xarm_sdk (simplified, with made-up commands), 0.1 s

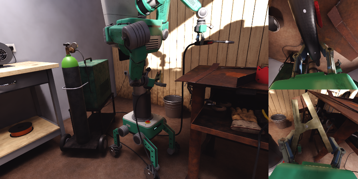R 257 -93 767, 30 90 -31, 95 -32 0, 96. L 358 319 1010, 0 0 -100, 82 -58 0, 32. Base. Camera 828 -990 1068, -64 70 -30, 75 66 -6
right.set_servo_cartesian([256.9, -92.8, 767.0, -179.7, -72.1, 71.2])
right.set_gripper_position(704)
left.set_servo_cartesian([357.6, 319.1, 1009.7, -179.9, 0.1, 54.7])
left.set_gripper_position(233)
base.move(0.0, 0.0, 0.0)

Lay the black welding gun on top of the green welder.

right.set_servo_cartesian([256.4, -93.1, 767.5, -178.5, -71.9, 70.1])
right.set_gripper_position(632)
left.set_servo_cartesian([357.2, 318.7, 1012.5, -180.1, 0.0, 54.8])
left.set_gripper_position(163)
base.move(0.0, -0.1, 0.0)
